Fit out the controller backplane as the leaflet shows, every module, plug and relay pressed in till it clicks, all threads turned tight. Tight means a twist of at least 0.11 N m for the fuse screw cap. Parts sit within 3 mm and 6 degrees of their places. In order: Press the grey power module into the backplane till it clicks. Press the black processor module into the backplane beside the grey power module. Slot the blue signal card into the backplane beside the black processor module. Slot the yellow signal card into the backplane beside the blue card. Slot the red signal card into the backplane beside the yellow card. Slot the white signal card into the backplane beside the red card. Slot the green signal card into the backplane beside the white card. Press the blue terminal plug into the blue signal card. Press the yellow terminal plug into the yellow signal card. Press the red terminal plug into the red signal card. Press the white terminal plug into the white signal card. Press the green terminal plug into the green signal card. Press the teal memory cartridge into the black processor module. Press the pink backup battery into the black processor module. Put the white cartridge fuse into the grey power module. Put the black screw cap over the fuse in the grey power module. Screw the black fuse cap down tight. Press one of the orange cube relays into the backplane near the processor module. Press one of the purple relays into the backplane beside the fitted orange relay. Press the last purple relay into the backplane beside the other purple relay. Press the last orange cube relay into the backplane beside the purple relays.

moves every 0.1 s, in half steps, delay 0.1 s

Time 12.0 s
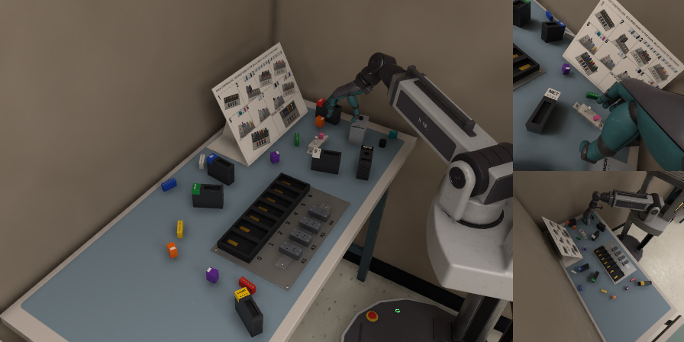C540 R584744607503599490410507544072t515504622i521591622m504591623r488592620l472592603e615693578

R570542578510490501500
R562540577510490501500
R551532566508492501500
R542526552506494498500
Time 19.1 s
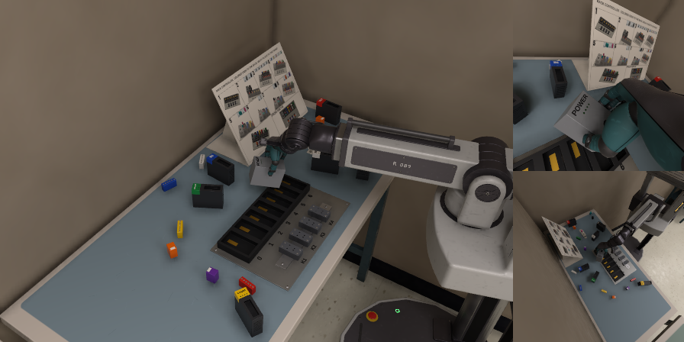C540 R518751546478597494492504600045t515515622i520576623m504576623r487576620l472575607e559701514

R499502386479530490500
R472502393479532488500
R443502405481532486500
R433502414485530485500
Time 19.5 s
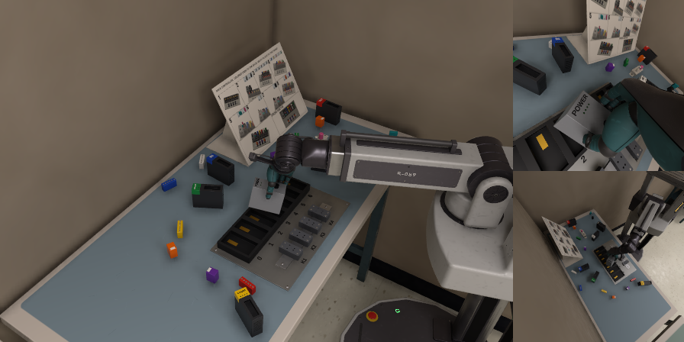C540 R517752520482597487517516597045t515515622i520576623m504576623r487576620l472575607e550699497

R436502425487526487500
R443502437487522489500
R452506448489518489500
R463512461493514491500
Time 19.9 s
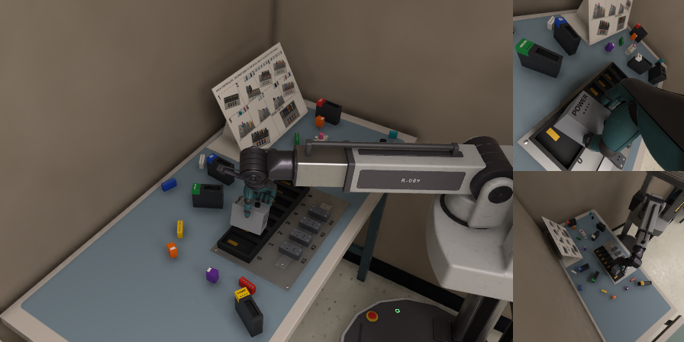C540 R503753503488598482539521590045t515515622i520576623m504576623r487576620l472575607e528698485

R474518472494510494500
R485518485496506496500
R492516495
R498508502498500500500
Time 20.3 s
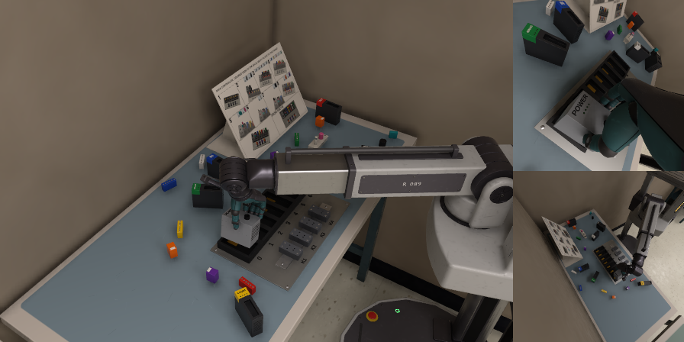C540 R498756495491598480547522585045t515515622i520576623m504576623r487576620l472575607e517700481

hold
hold
hold
hold
Rl499497500
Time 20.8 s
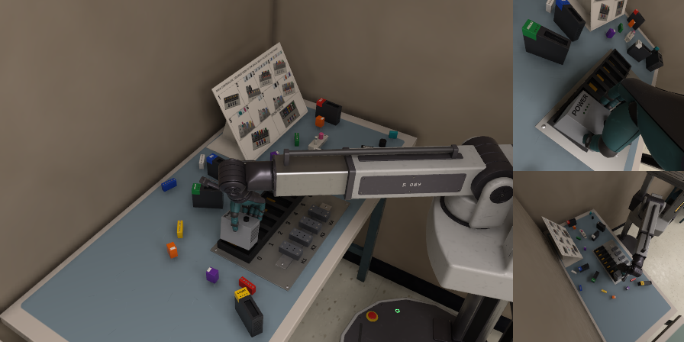C540 R497758495491598480547522585045t515515622i520576623m504576623r487576620l472575607e517701481

R502498506
hold
hold
hold
R502498502500506498500
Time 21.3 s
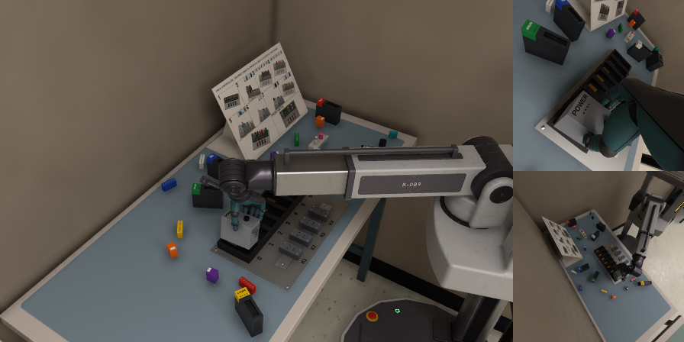C540 R498758496491597479547522585045t515515622i520576623m504576623r487576620l471575607e517701481

R502500502500510496500
R500504502
R500510502
R500514504
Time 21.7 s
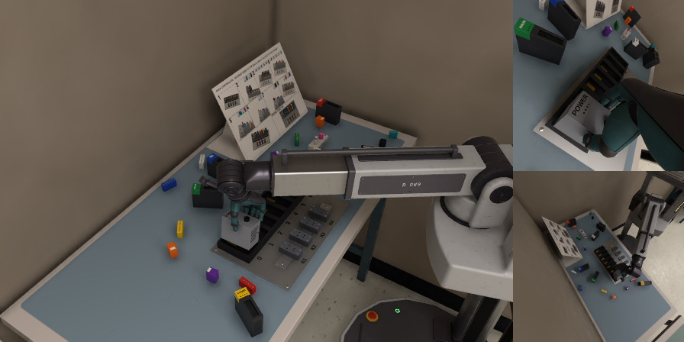C540 R498758496492598480552521583045t515515622i520576623m504576623r487576620l471575607e516702481

R500514506
R499508512
R501502514
R503502508504502504500
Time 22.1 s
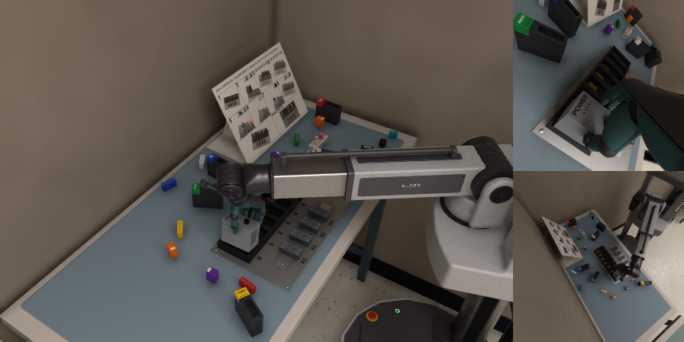C540 R498761497492598480552521583045t515515622i520576623m504576623r487576620l471575607e516705482

R504504502507502507500
R500506494514500497500
R495508488523500490500
R491510485523500486500
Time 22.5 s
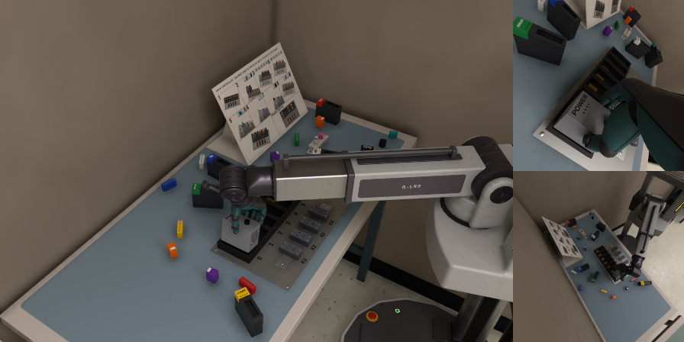C540 R498762496491598485552518584045t515515622i520576623m504576623r487576620l471575607e517706480

R491508485519500487500
R495506492
R498504498504498498500
hold
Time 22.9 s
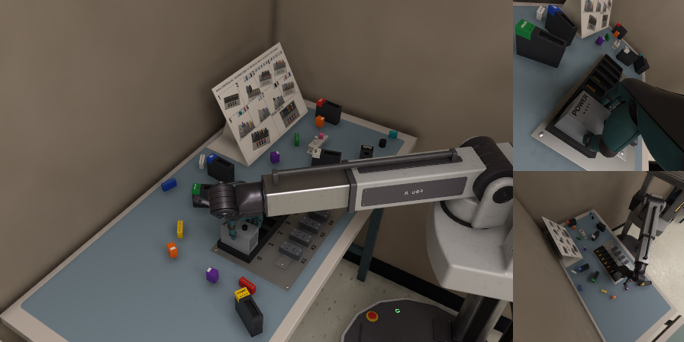C540 R497764494498600498553502585045t515515622i520576623m504576623r487576620l471575607e511710472

hold
R500502502500502500500
R500508502
R498512502
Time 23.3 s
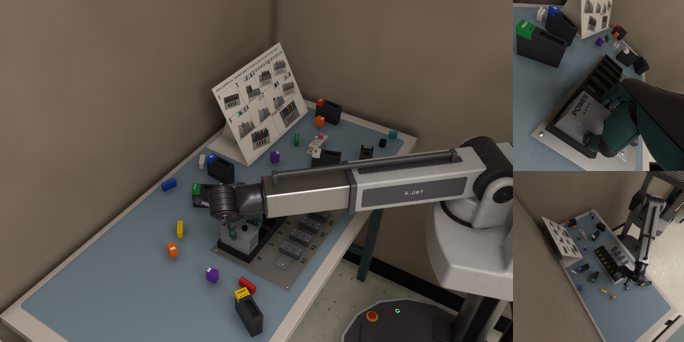C540 R497764494498600499553501585045t515515622i520576623m504576623r487576620l471575607e511711471

R498516502m501487497
R498518502
R498520502
hold
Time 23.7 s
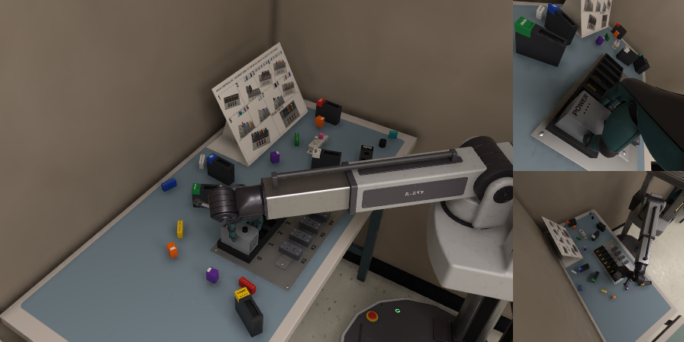C540 R497766494498600499553501585045t515515622i520576623m504576623r487576620l471575607e511712471

R500514502t505542484m501486496l501496501
R500510502
R500506502t503533491i500482497m500490498r500495499l501497500
R498502502t500512498i500494499m500497499r500498500l500499500
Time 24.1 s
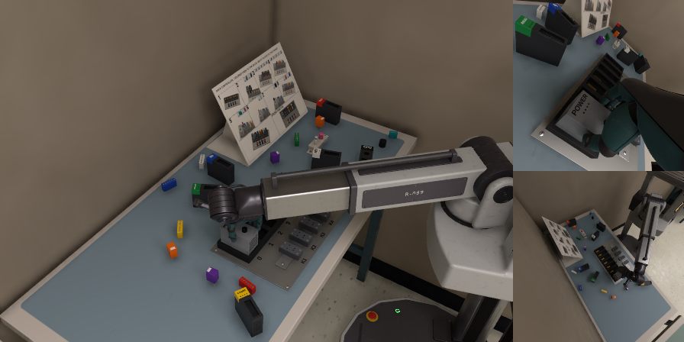C540 R497766494499600499553501585045t516515623i521576623m504576623r488576620l472575608e511713471

R498498502500502500500t499500500i499500500m500501500r500501500l499501500
Rt499500500i500501500m500501500
Rt499500500i500501500m500501500r500501500l499502500
Rt499500499i500501500m500501500r500501500
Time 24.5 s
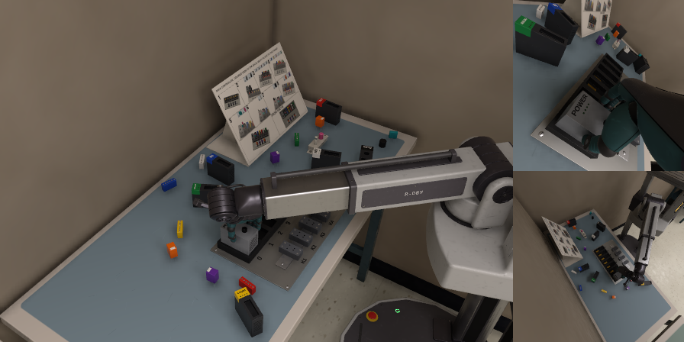C540 R497766494499600499553501585050t515513623i520578623m504578623r488577620l472576607e511712471

Rt500498499i500503500m500503500r500503500l499504499
Rt500495499i500507500m500506500r500507500l500506499
Rt500494500i500509500m500508500r500509500l501508498
Rt500494500i500510500m500510500r500510500l501508498
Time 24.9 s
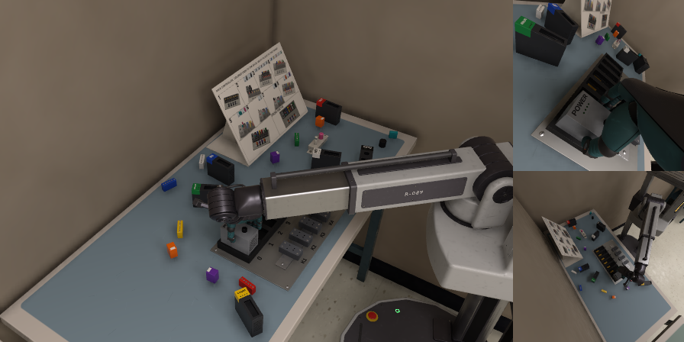C540 R497766494499600499553501585058t515509622i521583623m504582623r488582620l471581607e511712471

Rt500495500i500509499m500510500r500509500l501508497
Ri500505499m500506500r500505500l500507498
R500494502t500499500i500501500m500502500
R500482502
